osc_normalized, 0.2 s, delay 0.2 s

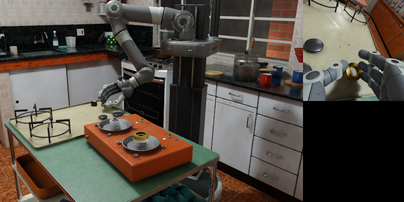R 443 -280 57, 61 -60 -52, -45 -80 40, 22, tips 0 -24 174, 30 19 176, 0 20 176, -30 28 179. Base. Camera 1651 640 545, -84 -44 -31, -47 88 1

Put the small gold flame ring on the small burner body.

[0.190, 0.187, 0.077, -0.011, 0.000, 0.100, 0.89, 0.000, 0.018, -0.007, 0.000, -0.006, -0.002, 0.000, -0.006, -0.002, 0.000, 0.000, 0.000, 0.000, 0.000, 0.000]
